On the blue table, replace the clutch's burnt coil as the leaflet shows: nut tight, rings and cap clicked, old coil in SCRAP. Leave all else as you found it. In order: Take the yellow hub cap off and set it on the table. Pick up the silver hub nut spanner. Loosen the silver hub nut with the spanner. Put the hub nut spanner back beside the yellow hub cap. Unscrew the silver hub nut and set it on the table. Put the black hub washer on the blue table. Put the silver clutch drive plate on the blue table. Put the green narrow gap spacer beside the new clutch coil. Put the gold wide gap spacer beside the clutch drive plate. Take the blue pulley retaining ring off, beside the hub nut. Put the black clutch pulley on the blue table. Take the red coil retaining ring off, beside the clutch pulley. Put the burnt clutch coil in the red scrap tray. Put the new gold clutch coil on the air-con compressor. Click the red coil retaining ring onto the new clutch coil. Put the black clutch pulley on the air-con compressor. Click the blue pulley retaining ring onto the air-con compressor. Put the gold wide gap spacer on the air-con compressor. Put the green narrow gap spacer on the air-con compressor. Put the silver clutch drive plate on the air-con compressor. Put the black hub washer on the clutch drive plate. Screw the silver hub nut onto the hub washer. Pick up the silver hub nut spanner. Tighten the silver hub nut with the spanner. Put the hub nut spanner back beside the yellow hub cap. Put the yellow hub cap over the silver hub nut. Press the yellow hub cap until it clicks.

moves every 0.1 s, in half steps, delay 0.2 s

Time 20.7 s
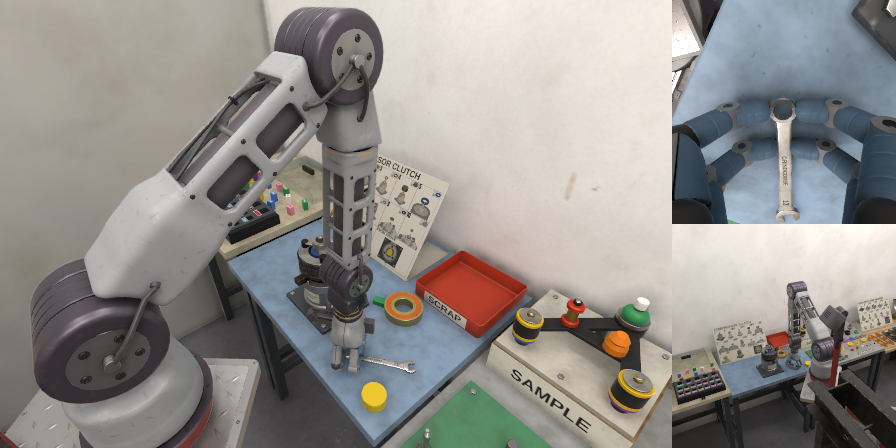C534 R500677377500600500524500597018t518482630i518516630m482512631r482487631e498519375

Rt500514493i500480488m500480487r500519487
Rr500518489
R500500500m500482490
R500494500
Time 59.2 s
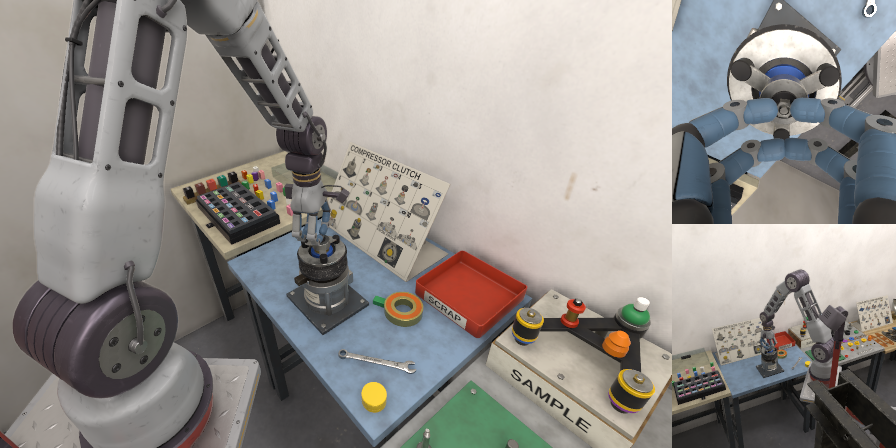C534 R481625421500600500477500403009t519488630i518513631m482505629r482495629e454487368

R503502482500386500500i500491496m500494497r500506498
R509502483500380500500t500505498i500490495m500493496r500507497
R511502486500378500500t500505498m500492496r500508496
R514502489500378498500m500492495
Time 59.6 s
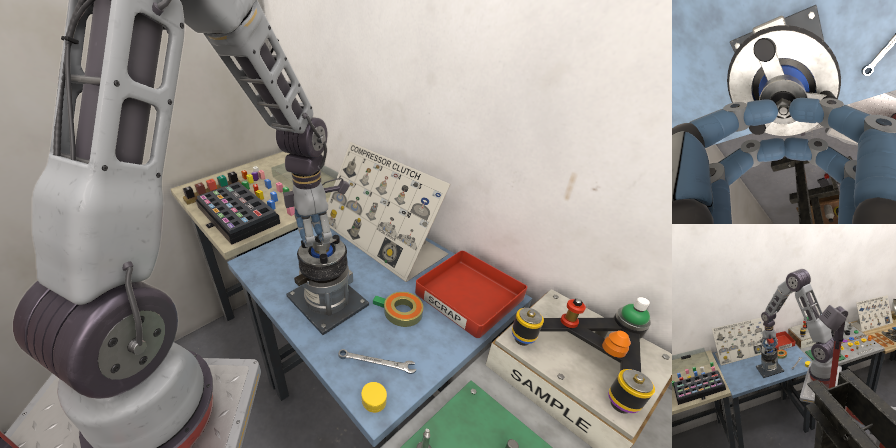C534 R481624418500600500544500410007t518488630i518512630m482506630r482494629e454486367

R516502491500378498500r500507496
R519502496500378500500
R518502500500378500500t500506497i500490495
R518502503500378500500i500489494m500491494r500508495
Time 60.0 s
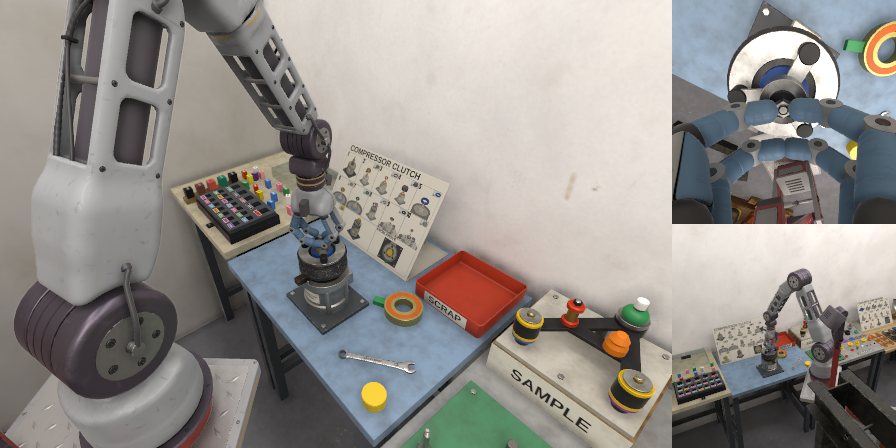C534 R484624416501600501597500477007t518488630i518512630m482506630r482495629e455486365

R517502507500378498500t501507496m500490494r500509494
R516502511500378498500i500488493m500489493r500510494
R514502513500378498500t500508495i499487492
R509502516498378500500t500509495i499486491m500488492r500511493
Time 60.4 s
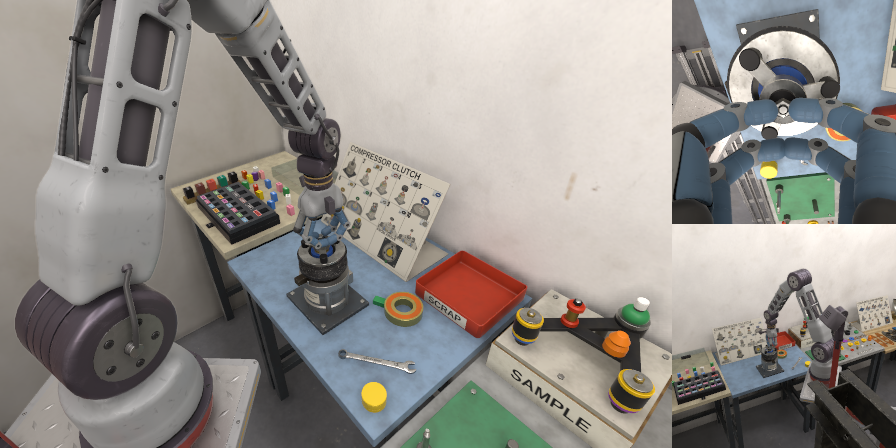C534 R488624417500600501580500560007t518488630i518512630m482506629r482495629e457487366

R505502517498378500500
R502502519500378498500
R499504518502378498500
R495504517500378500500
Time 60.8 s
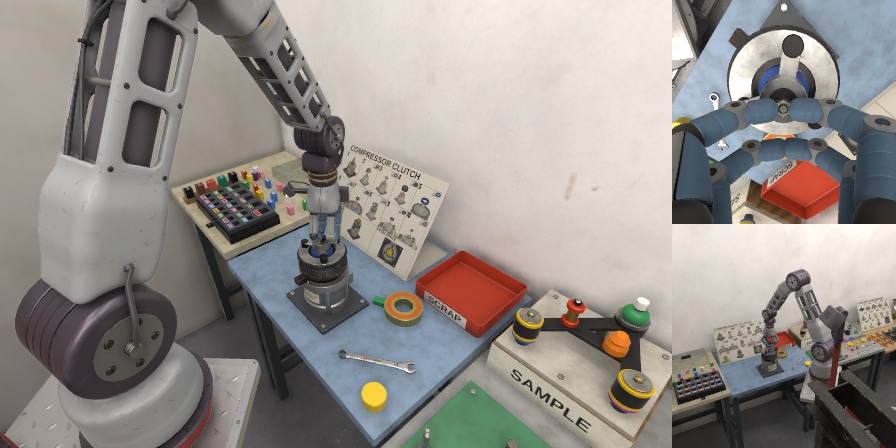C534 R489624420500600500504500600007t519488630i518512630m482505629r482495629e458488368

R491504515500378500500
R488502512500378498500
R484502509502378498500
R483502505500378498500
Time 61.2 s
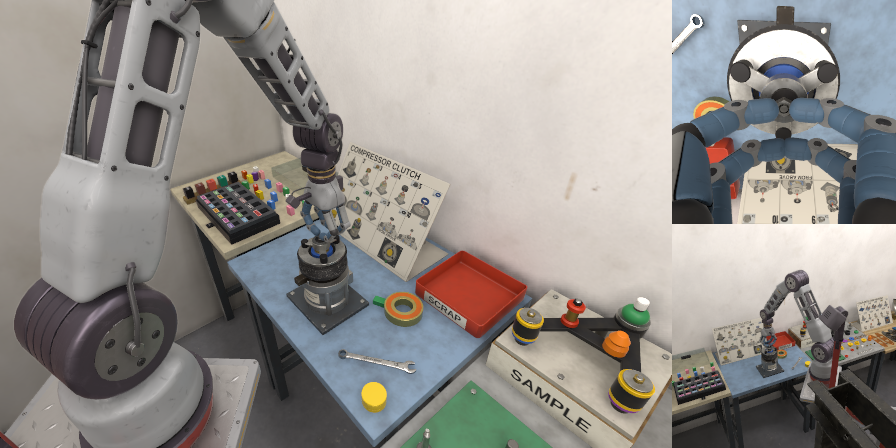C534 R488624423499600500426500567007t519489630i518512630m482505629r482495629e457489370

R483504503500378500500t500506497i500488494m500491495r500509495
R482504497500380500500t500502499i500495498m500497498r500503498
R485504495502386500500t500499500i500499500m500500501r500500501
R487504493502408500500i500501500m500501500r500499500
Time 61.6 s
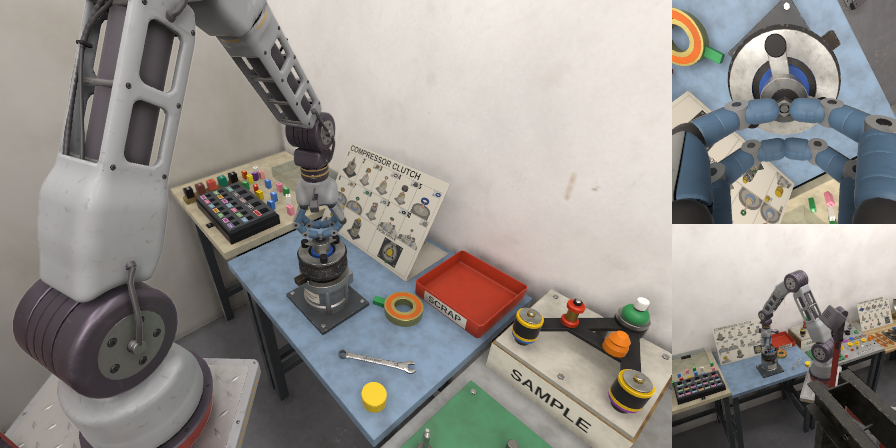C534 R485624425500600500401500486007t519489630i518513630m482506629r482495629e456489370

R493502495500434500500t500498500
R496502497500464500500i500502500m500501499r500499499
Rt500496500i500503500m500502499r500497499
Rt500494500i500507500m500508500r500492500
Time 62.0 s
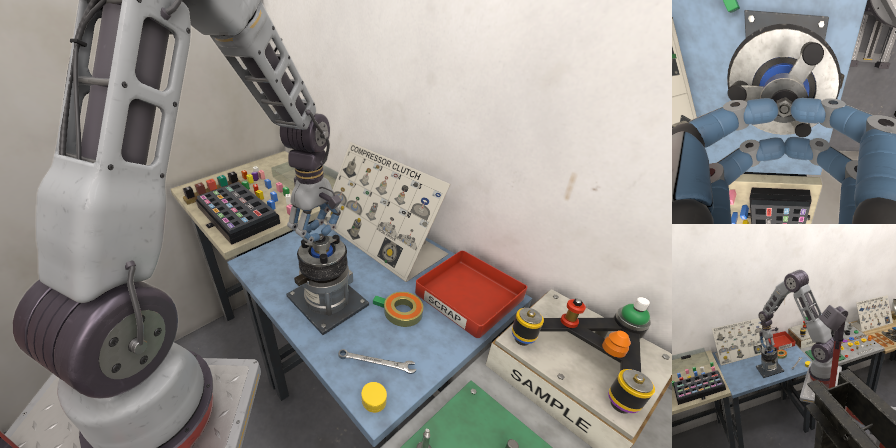C534 R482624424500600500431500428009t519488630i518514630m482507630r482493630e454488370

R500500500500500500500t500496501i500507501m500509501r500491501
Ri500503500m500508501
R500500500500502500500i500499500r500496501
R502500500500514500500
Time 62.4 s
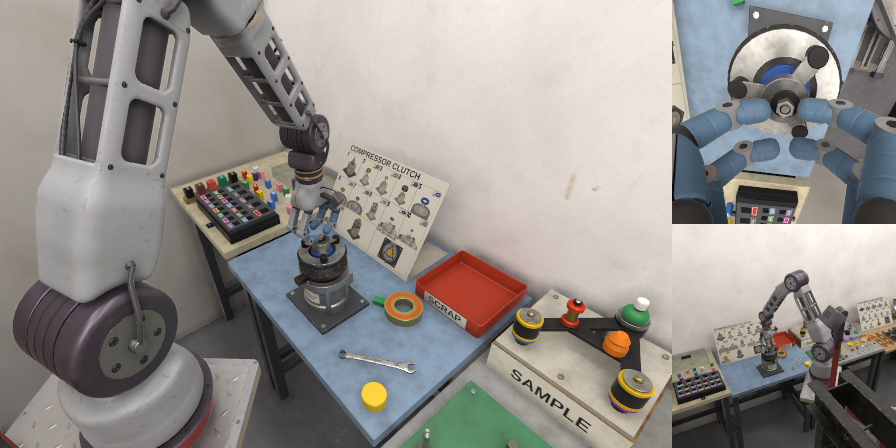C534 R482624423500600500435500424021t519482630i518520630m482513630r482487629e454488370

R504500503500528500500i500498500
R507500505500556500500
R511500506500580500500
R515500505500600500500
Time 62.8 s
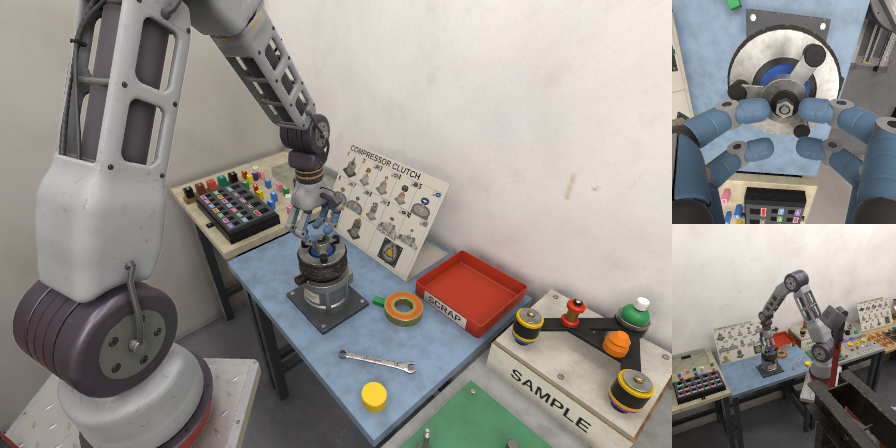C534 R482624424500600500428500430020t519482631i518519630m482518631r482483630e454488370

R518500503500614500500
R518500501500620500500
R517500497500620500500
R516500493500620502500
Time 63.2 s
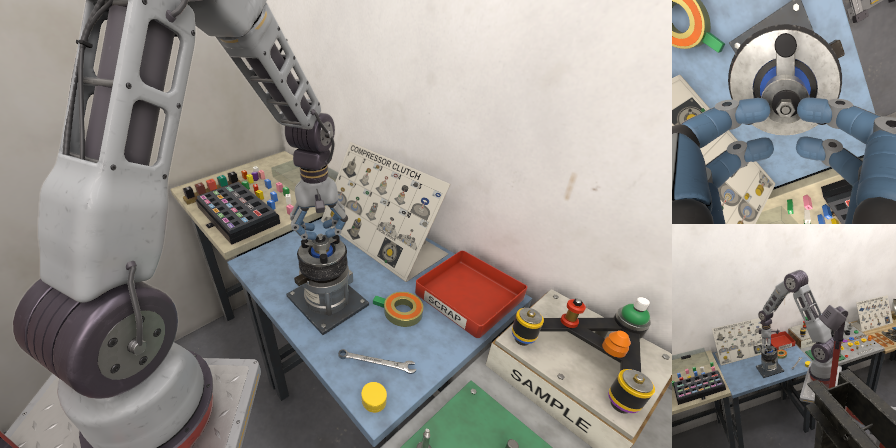C534 R485624425500600500400500492020t519482631i518518630m482518631r482483630e456489370

R514500489500620502500
R513500486500620500500
R509500485500620500500
R503500482500620500500
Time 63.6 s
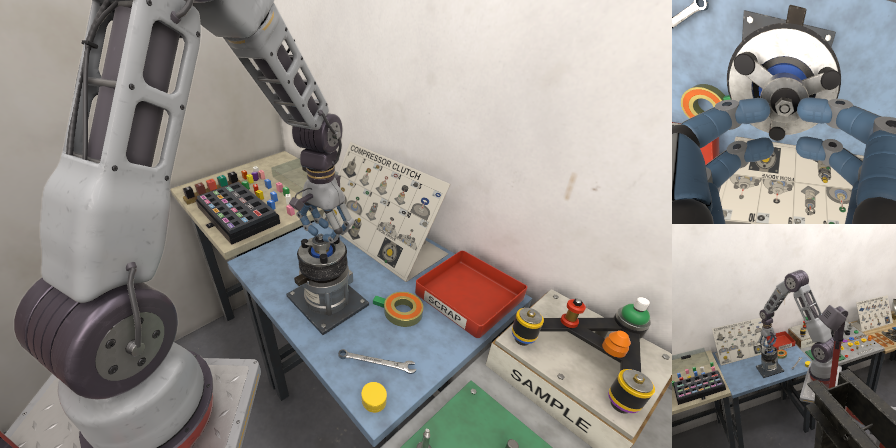C534 R488624423500600500429500571020t519482631i518518630m482518631r482483630e458489370

R500502482500620500500
R498500481500620500500
R495502483500620502500
R489500484500620502500
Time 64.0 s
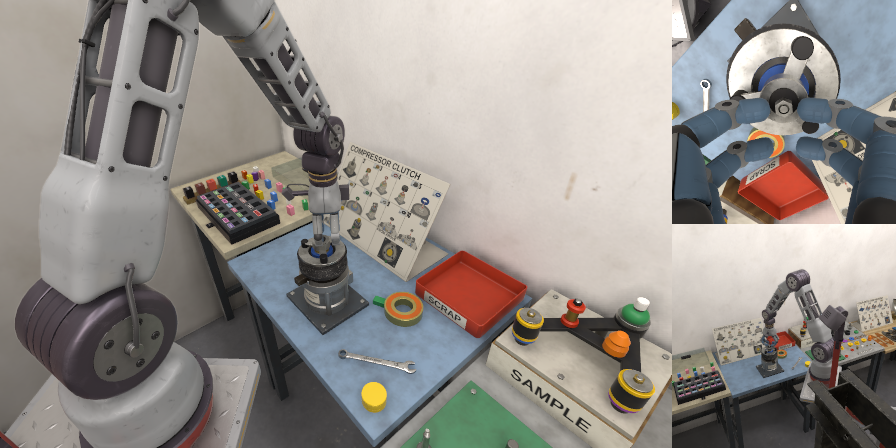C534 R489624420500600500508500600020t519482631i518518630m482518631r482483630e458488368

R486500489500620502500
R483500491500620500500
R483500495498620500500
R482500499500620500500
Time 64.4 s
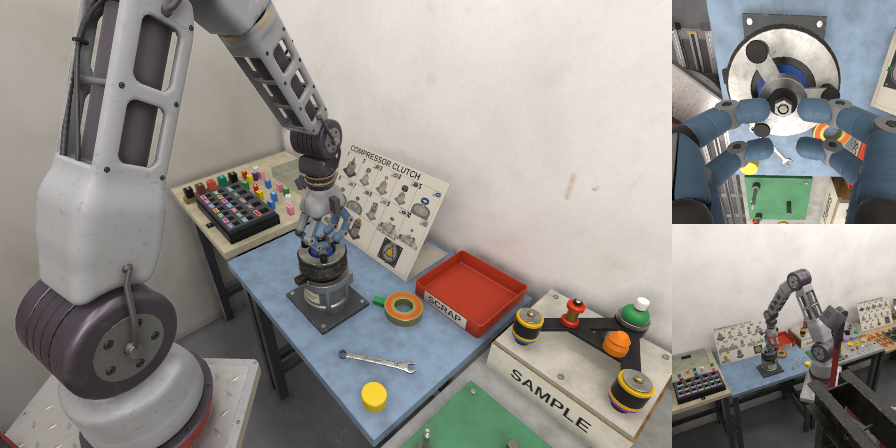C534 R488624417500600500581500558020t519482631i518518630m482518631r482483630e457487366

R483500503500620502500
R483500505500622502500
R484500509500620500500
R486500511500618500500
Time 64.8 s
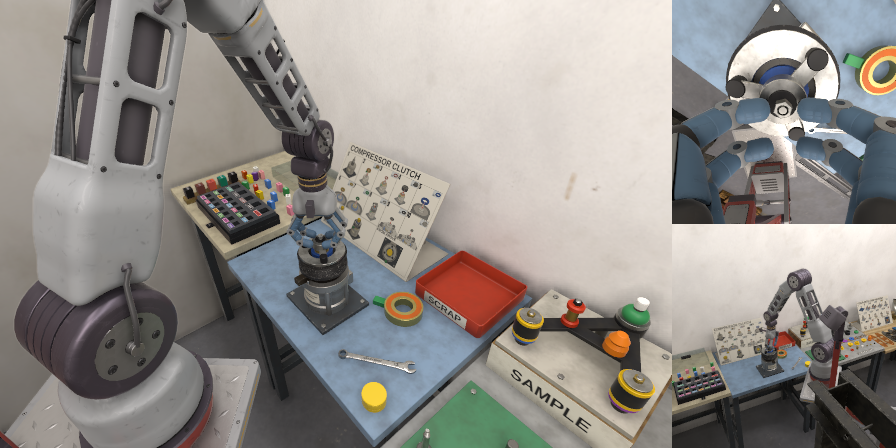C534 R484625416500600500597500475020t519482631i518518630m482518631r482483630e455486366

R491500515500612500500
R493502513500592502500
R496502509500566500500t499502500i500498500m500498500r500501500
R499500504500534500500t499505500i500495500m500495500r500505500
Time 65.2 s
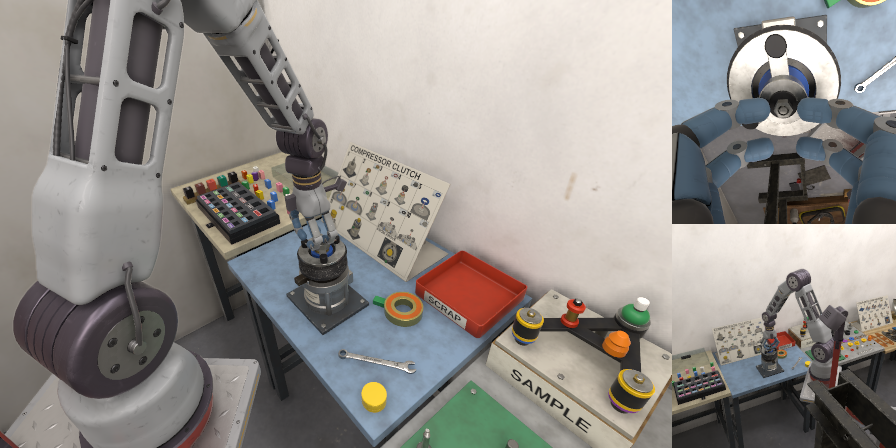C534 R481625418500600500546500411020t519482631i518518630m482518631r482483630e454486367

R500498502500512500500
Rt500504500i500495500m500495500r500505500
Rt500501500i500495500m500495500r500505500
Rt500498500i500499500m500495500r500505500
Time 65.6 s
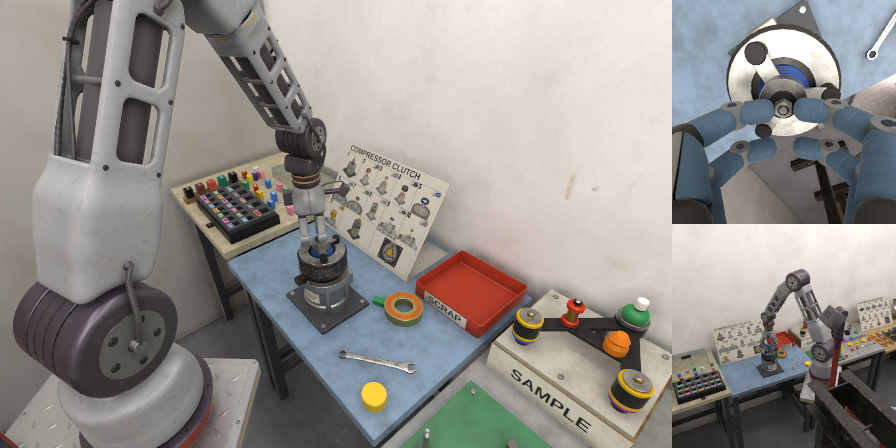C534 R481625420500600500516500401012t518486631i518515630m482514631r482486630e454487367

Ri500501500m500495500r500505500
Rm500495500r500505500
Rt500502499i500498499m500499499r500501499
Rt500504498i500494497m500497497r500503497
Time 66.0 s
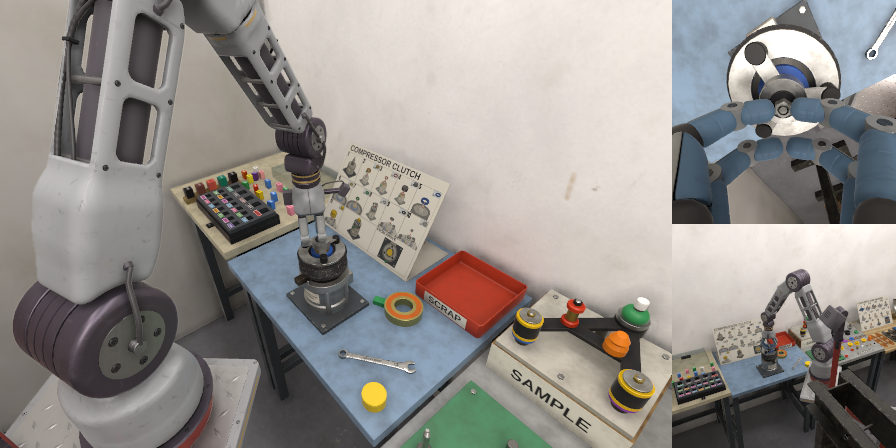C534 R481625420500600500516500401012t518485631i518513631m482509631r482492630e453487367

Rt500506498i500490496m500494496r500506496
Rt500506497i500490495m500493496r500507496
hold
Rm500493497
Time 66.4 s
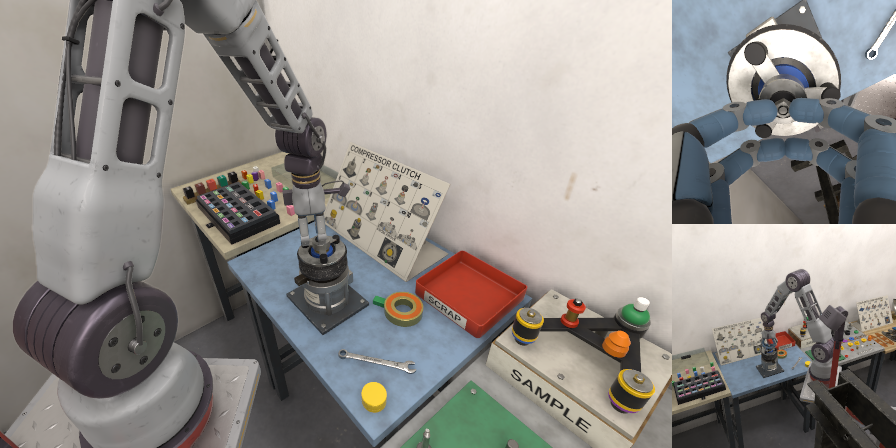C534 R481625420500600500517500401008t518488630i518512630m482506629r482494629e453487367

hold
hold
R500502498500488500500
R501502496500470500500
R503500493500446500500
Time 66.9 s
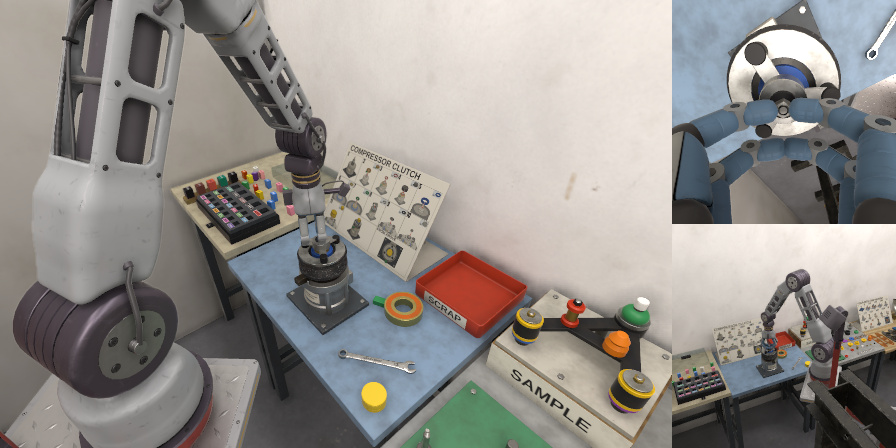C534 R481625420500600500517500401008t518488630i518512630m482506630r482494629e453487367

R506500489500424500500
R509502487500404500500
R511502488500392500500
R514500491500386500500
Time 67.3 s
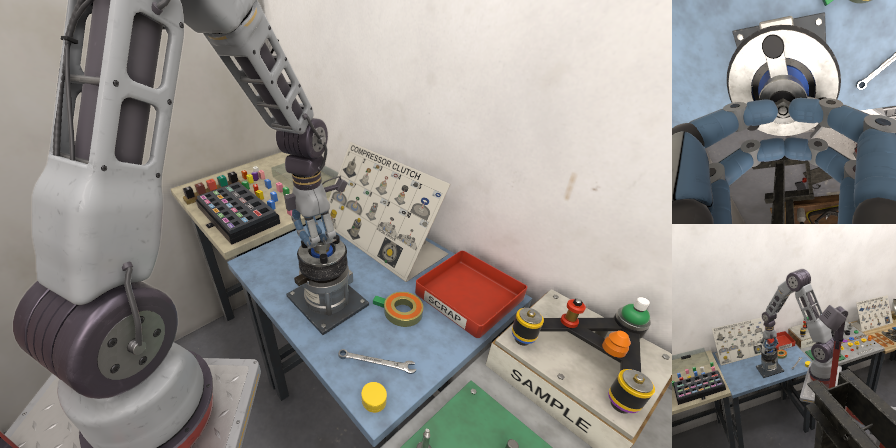C534 R481624418500600500557500418007t518488630i518512630m482506630r482494629e454486367

R516500493500386500500
R517502495500386500500
R518502500500384498500
R518500503500384498500
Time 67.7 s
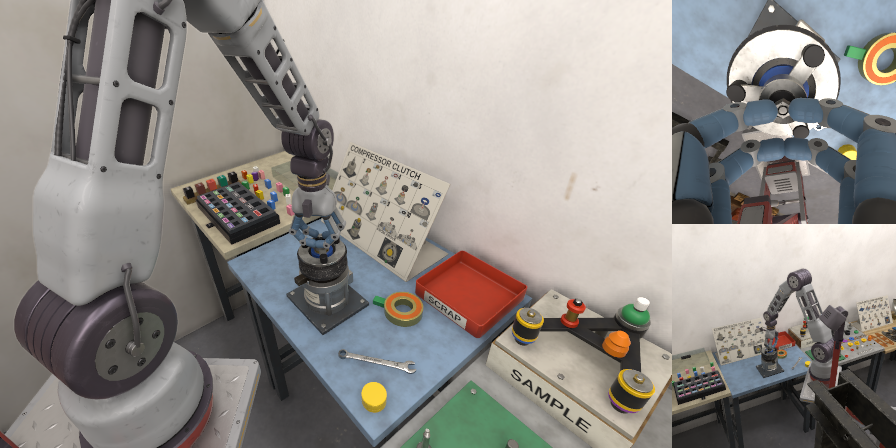C534 R484624416500600500599500486007t518488630i518512630m482506630r482494629e455486366

R517500505500386500500
R515500509500386500500
R512500512500386500500
R509500514500386498500
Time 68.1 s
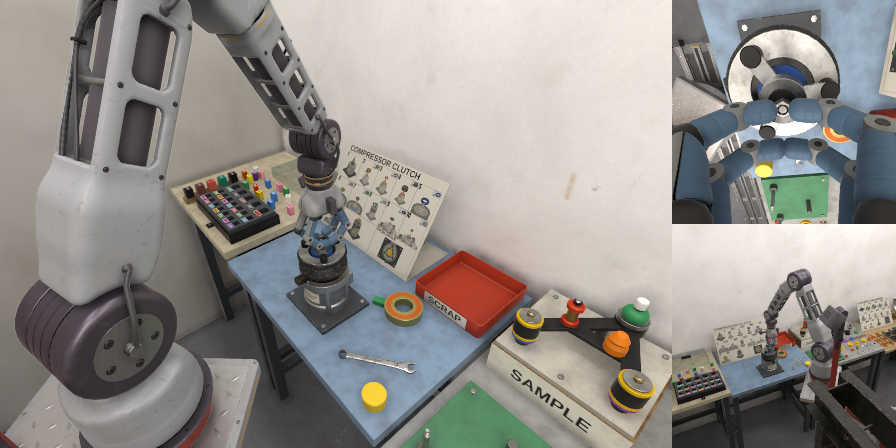C534 R488624417500600500577500563007t518488630i518511630m482506630r482494629e457487366

R507500516500386498500
R503500517500384500500
R499502518500384500500
R497502516500386500500
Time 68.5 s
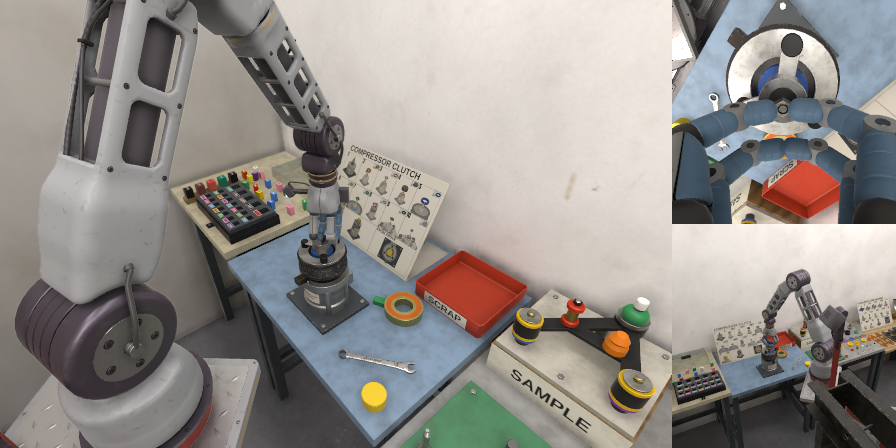C534 R490624420500600500506500600007t518488630i518512630m482506630r482494629e458488368

R493500515500386500500
R489500512500386500500
R488500512502384498500
R484502507502384498500
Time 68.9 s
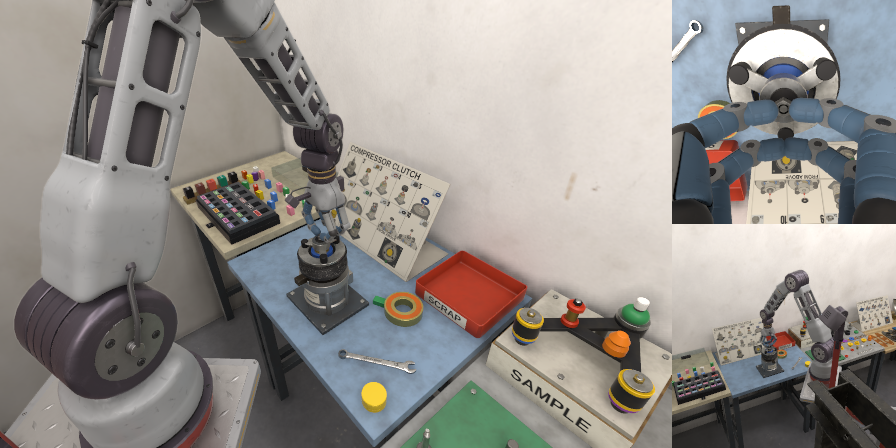C534 R488624423500600499431500572007t518488630i518512630m482506630r482494629e458489370

R485502505500386500500
R484500501500386500500
R484500497502386500500
R485500495502396498500
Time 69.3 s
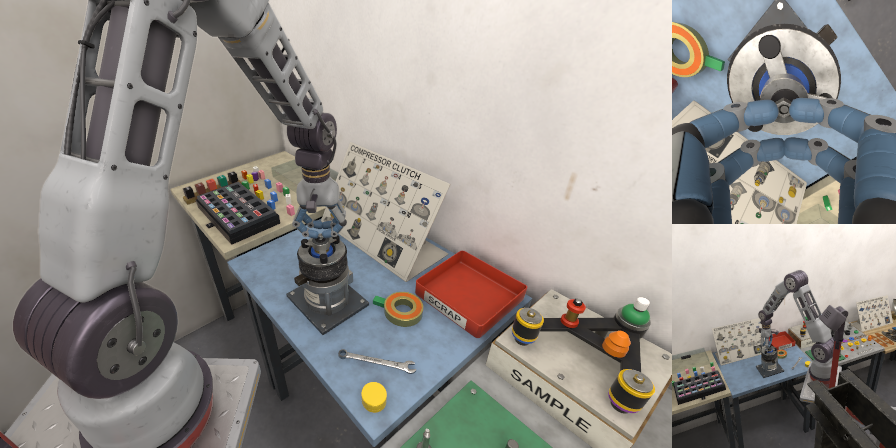C534 R485624425500600499400500498007t518489629i518512630m482506630r482494629e456489370

R487502493500408498500
R493502495500432500500
R496502497500458500500
R498500498500480500500
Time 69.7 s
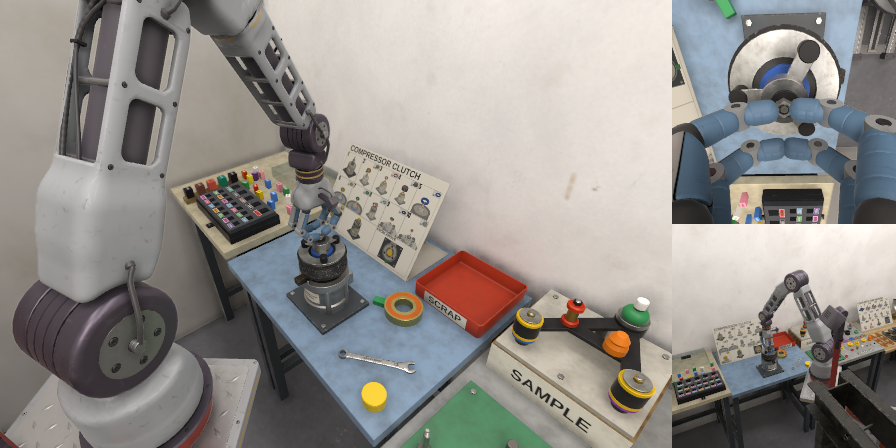C534 R482624424500600500426500433007t518489629i518512630m482506630r482494629e454488370

hold
R500498500
R500494500
R500490500
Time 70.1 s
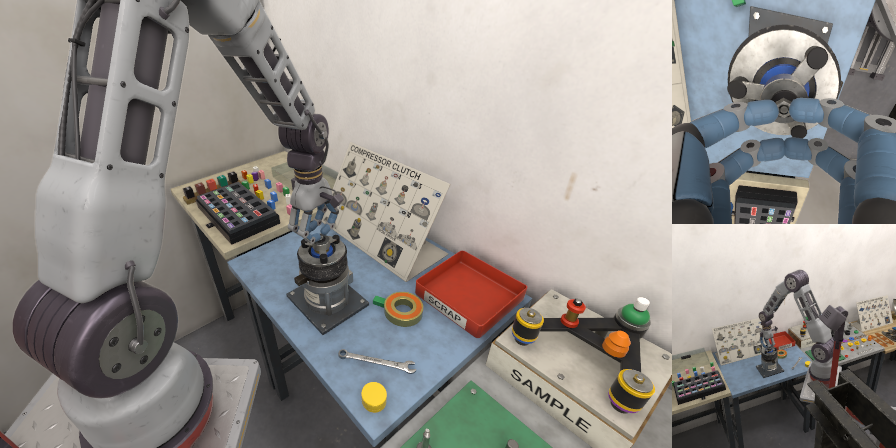C534 R482624423500600500435500424007t518489629i518512630m482506630r482494629e454488369

R500488500
R500490502
hold
R500500500
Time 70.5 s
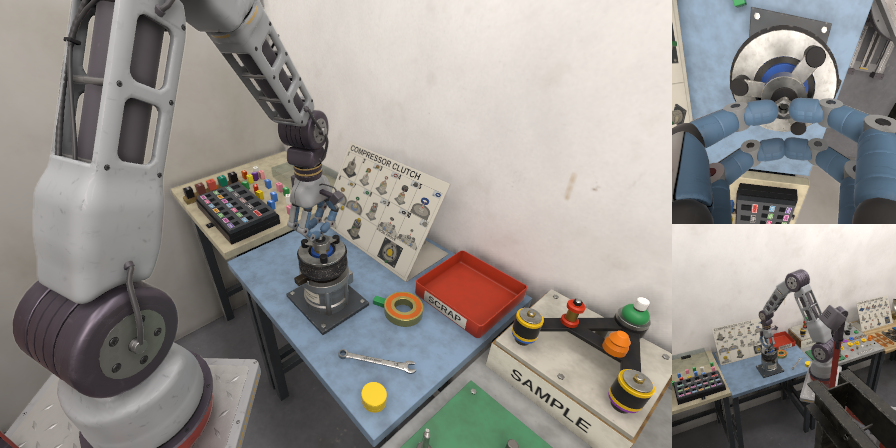C534 R482622423500600500435500424007t518488630i518512630m482506630r482494629e453487368

hold
R500498500
R500490502
R499480506
R495478517
R490480533500502500500
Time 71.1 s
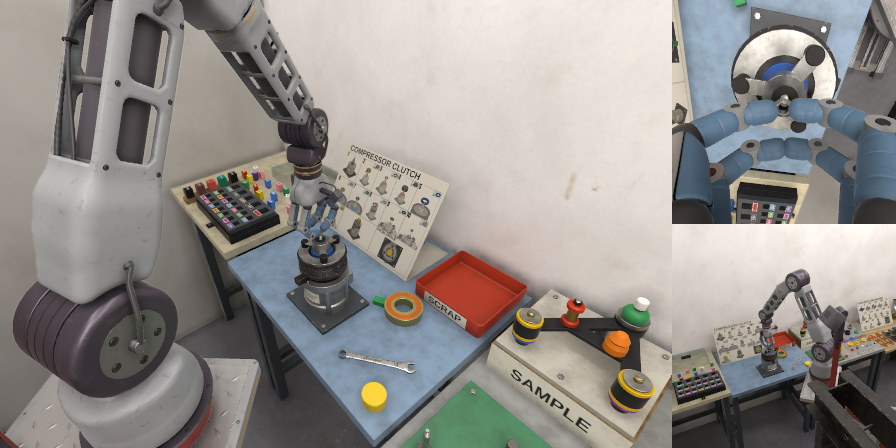C534 R482621423500600500435500424007t518488630i518512630m482506630r482494629e453486367

R483488554500518500500
R478498571500538502500
R475518587500556502500
R472534592500566500500
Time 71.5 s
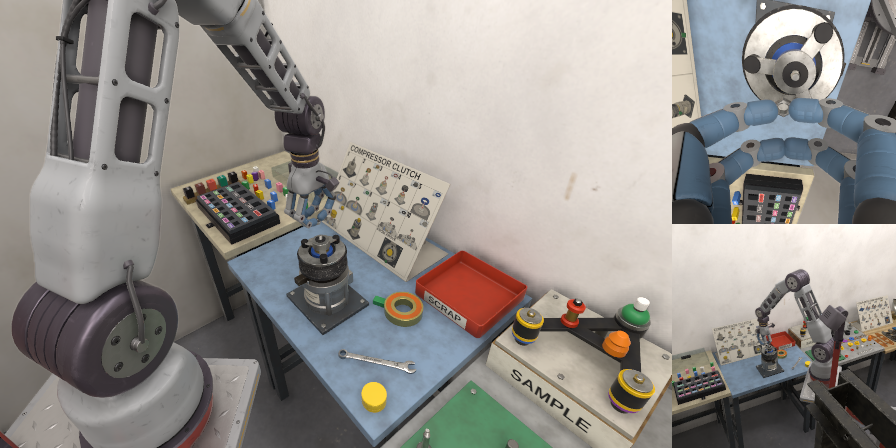C534 R480617430500600500432500427007t518488630i518512630m482506630r482494629e451487369

R471556588500574500500
R473572576500580500500
R477586565502584500500
R481592557502586500500
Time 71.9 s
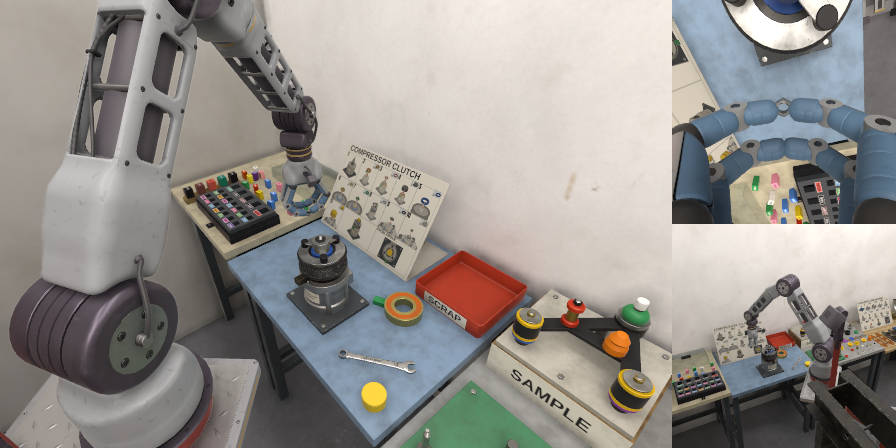C534 R474624448500600499406500465007t518488630i518512630m482506630r482494629e451495383

R481596553502586500500
R482598550500584500500
R484598542500578500500
R487602536502572500500
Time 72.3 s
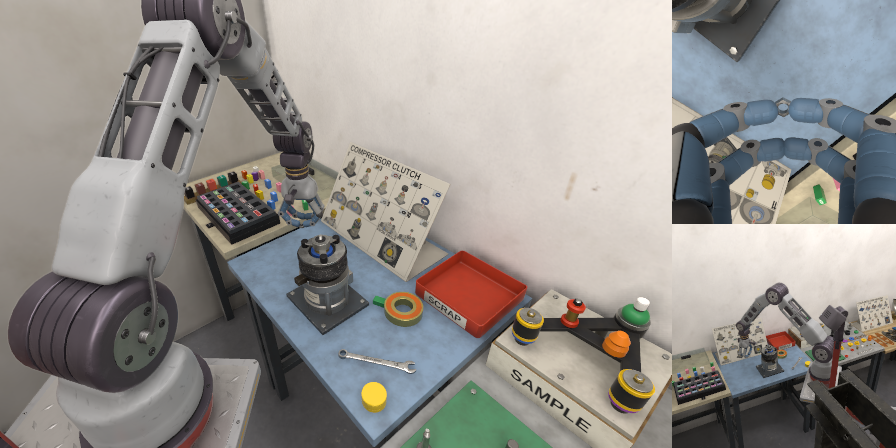C534 R469643461500600500403500525007t518488630i518512630m482506630r482494629e452510399

R491598523502562500500
R496588509500550500500
R500568502500528500500
R500552502502510500500
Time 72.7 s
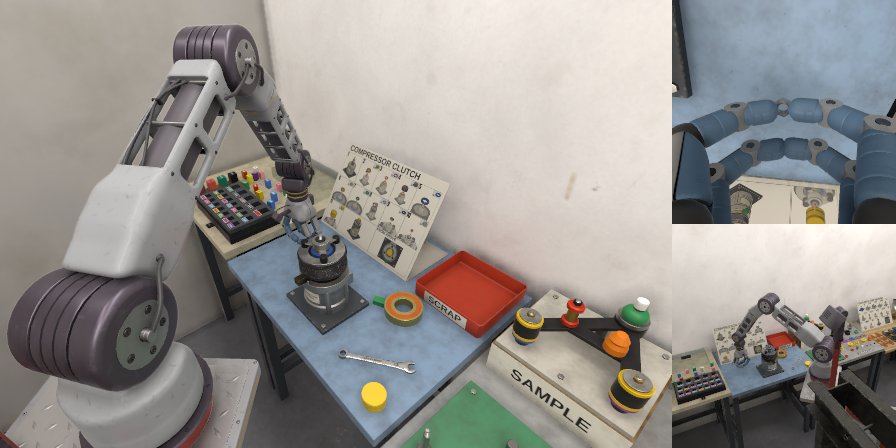C534 R466664468500600500429500570007t518488630i518512630m482506630r482494629e452527410

R500534500
R500522500t500503498i500493496m500495497r500505497
Rt500501499i500497499m500498499r500502499
Rt500499500i500501500m500501500r500499500
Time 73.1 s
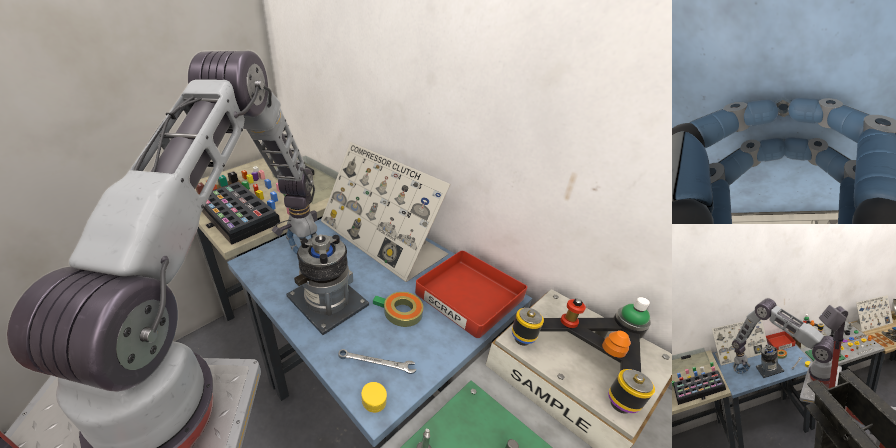C534 R466676469500600500438500579007t518488630i518512630m482506630r482494629e453535415

R500500500
Rt500499500i500502500m500501500r500499500
Rt500498500i500502500m500501500r500499500
Rt500497500i500504500m500504500r500496500
Rt500495500i500506500m500509500r500491500
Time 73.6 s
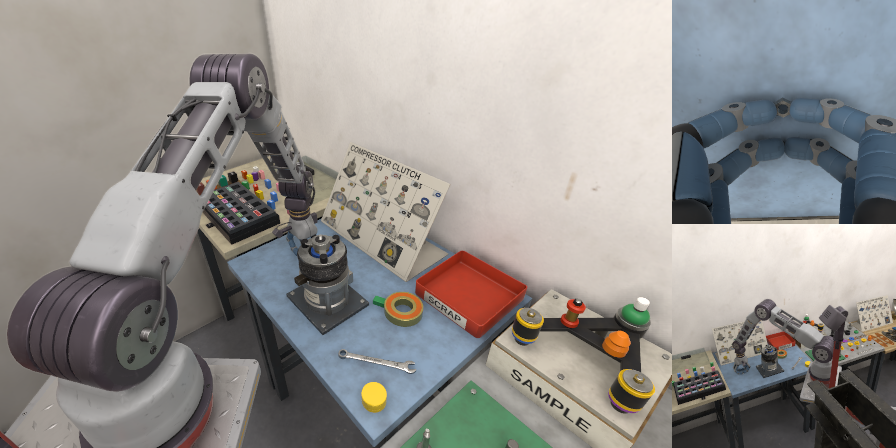C534 R466677469500600500438500579009t518487630i518513630m482507630r482492630e453536415

Rt500496501i500504501
Rt500498501m500506501r500494501
R500498500t500501501i500499501
R500490500t500498500i500502500m500505500r500496501
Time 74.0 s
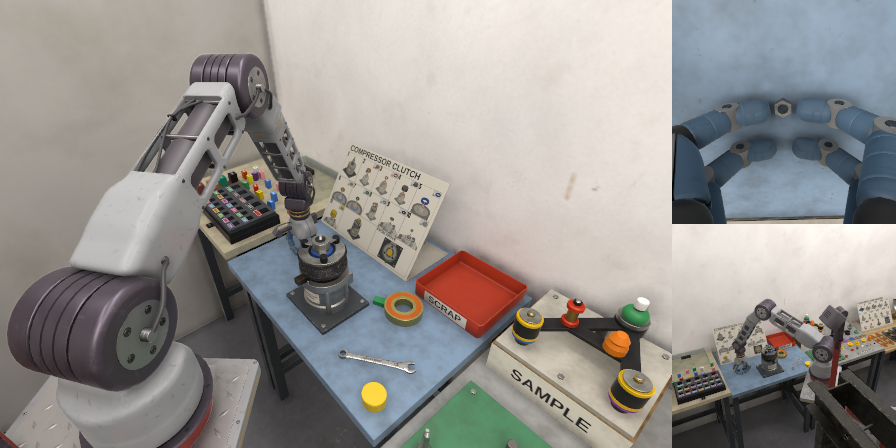C534 R466677469500600500438500578019t518482630i518518631m482515630r482485630e453536415

R500482500t500495500i500504499m500506500r500494500
R500466500r500495500
R500450498i500503500
R501428494
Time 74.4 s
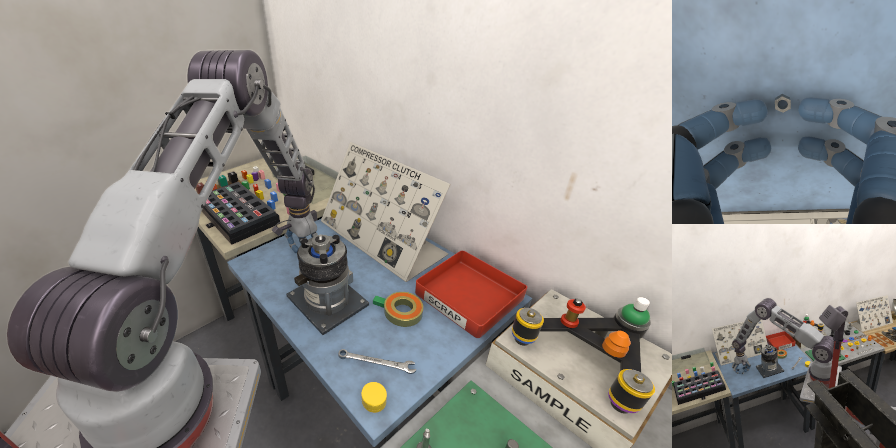C534 R466674469500600500438500578025t518479631i518520630m482521631r482479631e453535414

R504412489
R508400479
R512398470
R514400460
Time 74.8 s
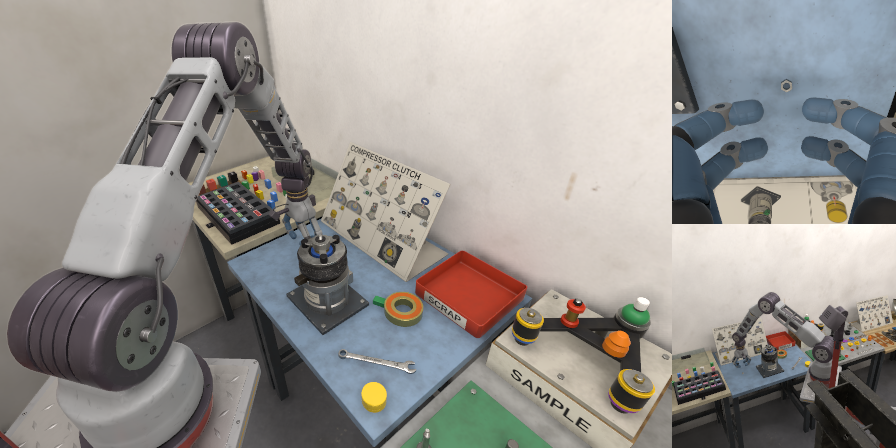C534 R467658467500600501438499578028t518477631i518522631m482522631r482478631e452524409

R517402454
R518404450
R519408447
R521418435
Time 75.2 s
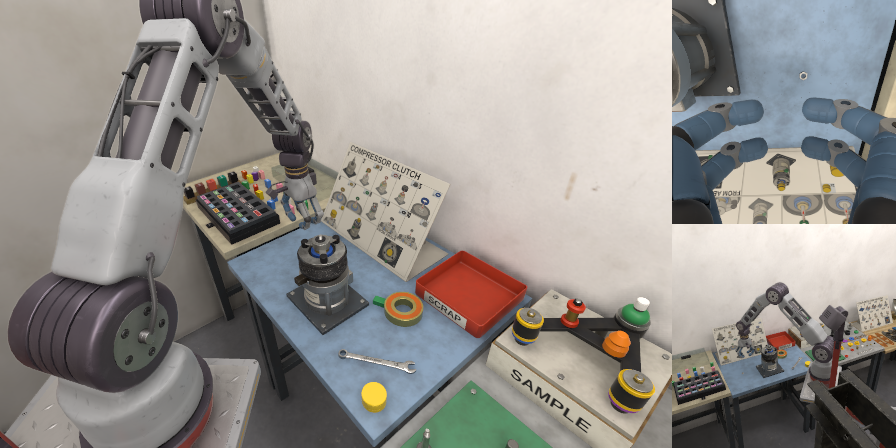C534 R470637459500600501438499579028t518477631i518522631m482522631r482478631e451508396

R524430421
R526450407
R525470401
R525486401
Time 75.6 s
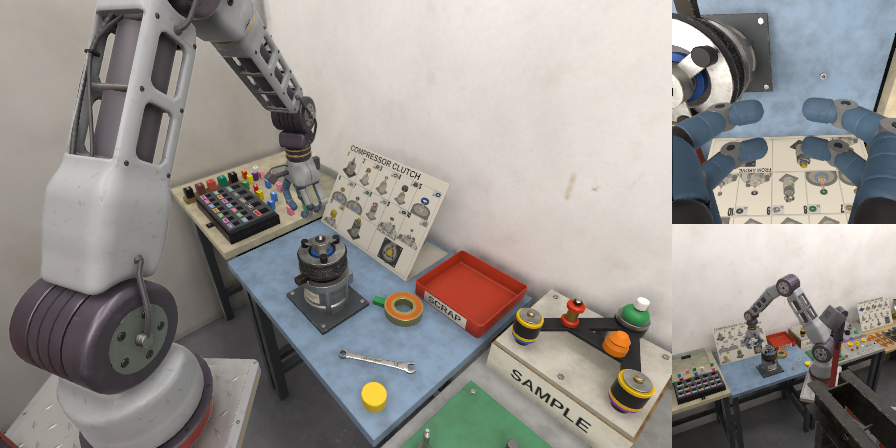C534 R475620444500600501438499579028t518477631i518522631m482522631r482478631e451494381

R525498405
R520510420
R514518440
R508526467
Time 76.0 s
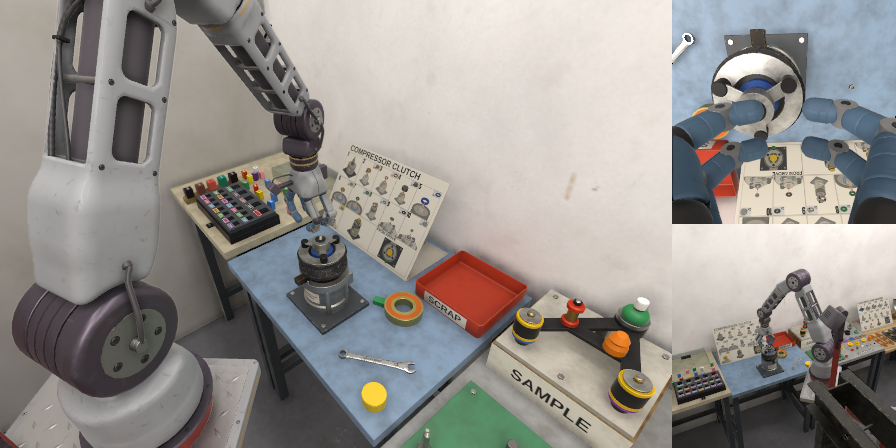C534 R480618424500600501438499578028t518477631i518522631m482522631r482478631e451486367

R505530487
R500530498
R500524498t500504500i500498500m500498500r500502500
R500516500t500507500i500495500m500495500r500505500
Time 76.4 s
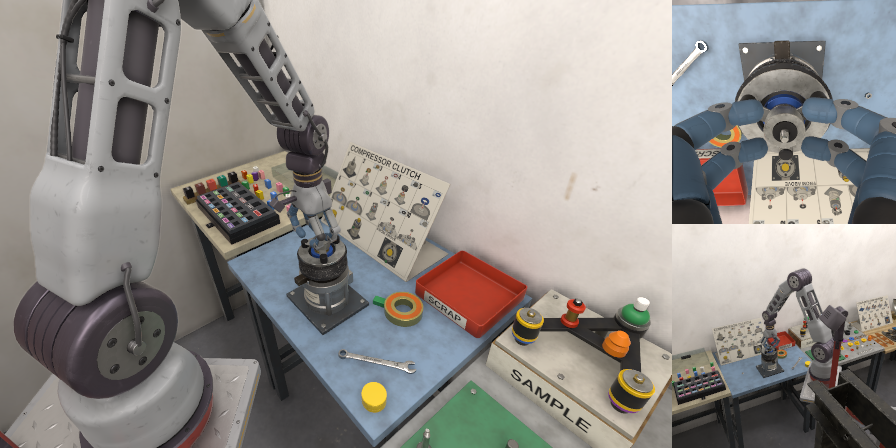C534 R482624418500600500438499578028t518477631i518522631m482522631r482478631e453485365

Ri500491500m500491500r500508500
Ri500495500m500495500r500505500
Rt500502500i500495500m500499500r500505500
R500502500i500496500m500500499r500500499
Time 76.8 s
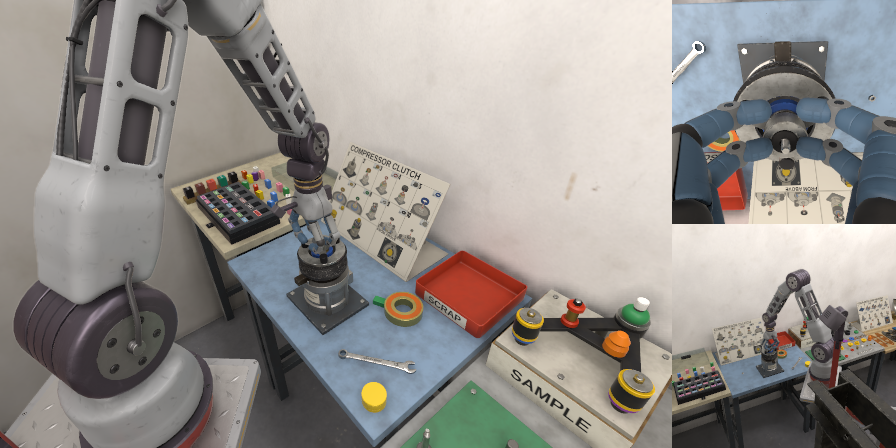C534 R482626417500600500438500578016t518484631i518516631m482518631r482483631e455487367

Rt500503500
Rt500504500
Rt500500499i500498499m500497499r500503499
Rt500500498i500496497m500494497r500507498
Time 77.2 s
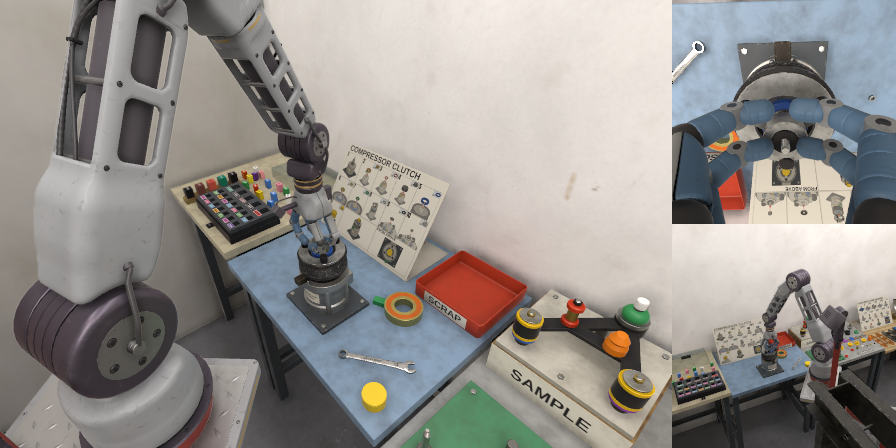C534 R482626417500600500438500578009t518486631i518512631m482518631r482483630e455487367

hold
Ri500497498m500493497
Rt500501499i500497499m500492497r500508497
Rt500502499i500497499m500492496r500509496
